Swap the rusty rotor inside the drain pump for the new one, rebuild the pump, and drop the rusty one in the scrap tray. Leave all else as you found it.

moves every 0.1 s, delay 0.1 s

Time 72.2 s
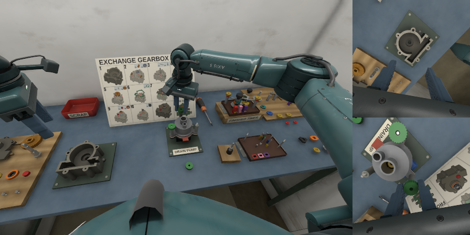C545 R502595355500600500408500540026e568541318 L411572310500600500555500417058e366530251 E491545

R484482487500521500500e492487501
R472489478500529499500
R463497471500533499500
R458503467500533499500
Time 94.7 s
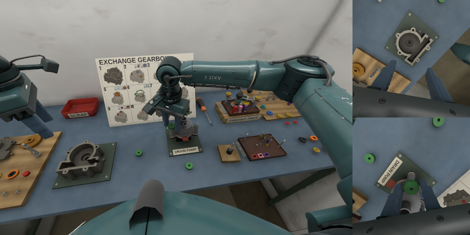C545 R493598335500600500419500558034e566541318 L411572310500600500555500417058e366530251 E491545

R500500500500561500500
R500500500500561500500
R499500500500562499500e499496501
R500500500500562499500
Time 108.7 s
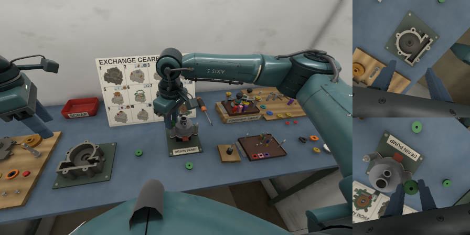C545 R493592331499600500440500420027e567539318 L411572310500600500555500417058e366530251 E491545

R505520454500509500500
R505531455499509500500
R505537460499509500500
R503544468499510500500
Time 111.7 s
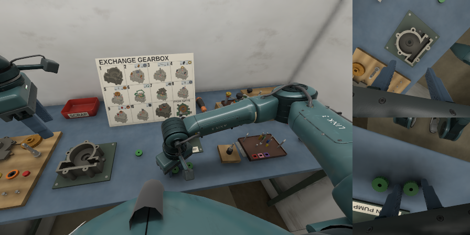C545 R495624305500600500421500439038e569556316 L411572310500600500555500417058e366530251 E491545

R500467503500505500500
R501459509500509500500
R502454517500511500500
R503456528500513500500
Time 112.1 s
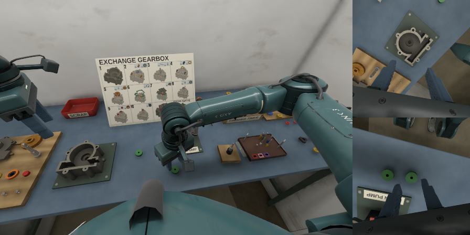C545 R496611306500600500417500444038e570549317 L411572310500600500555500417058e366530251 E491545

R504462537500513500500
R506473545500513499500
R506482550500511499500
R506490553500511500500
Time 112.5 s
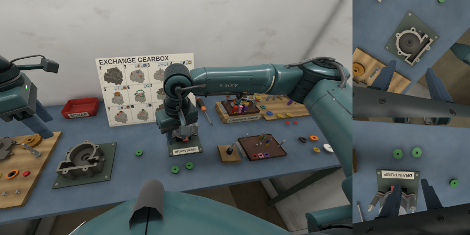C545 R497595321500600500408500460038e573541317 L411572310500600500555500417058e366530251 E491545

R506494555500510500500
R507498555500510500500
R506501554501510500500
R505511542501509500500
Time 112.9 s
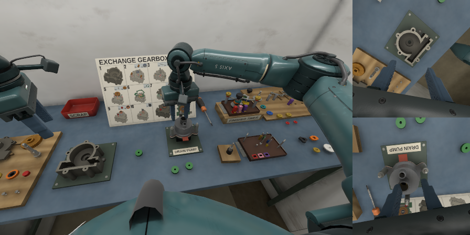C545 R500591343500600499403500475038e571540317 L411572310500600500555500417058e366530251 E491545

R503524526501507500500
R502530511501504500500
R500526503
R500516500
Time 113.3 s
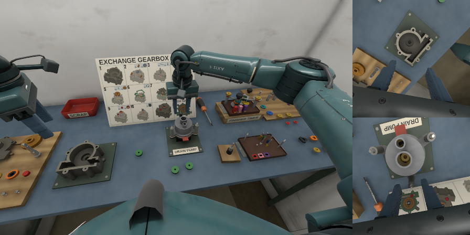C545 R502599355500600499401500485038e567543318 L411572310500600500555500417058e366530251 E491545

R499507500
hold
R500500500
R500500500500500500462
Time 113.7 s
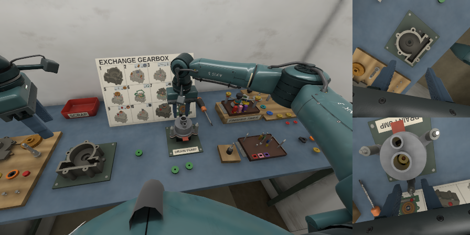C545 R502603355500600500401500485038e567545318 L411572310500600500555500417058e366530251 E491545

hold
R500501500
hold
hold
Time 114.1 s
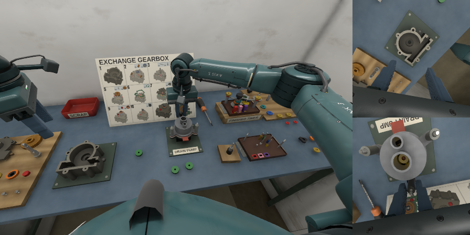C545 R502603355500600500401500485014e567545318 L411572310500600500555500417058e366530251 E491545

hold
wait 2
R500493500
R500485500
R500477500
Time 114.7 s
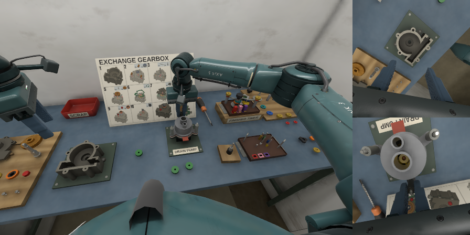C545 R502602355500600500401500485013e567545318 L411572310500600500555500417058e366530251 E491545

R500474500
R500471500
R498472498
R489479488
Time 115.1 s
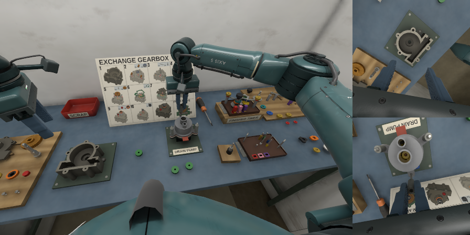C545 R502591355500600500401500485013e568540318 L411572310500600500555500417058e366530251 E491545

R479488477
R471501466
R467511461e481501503
R465519460
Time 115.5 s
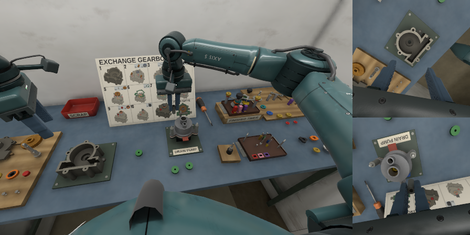C545 R493588345500600500401500485013e564538318 L411572310500600500555500417058e366530251 E491545

R466522461
R468528463
R471533466500500500500
R476540471
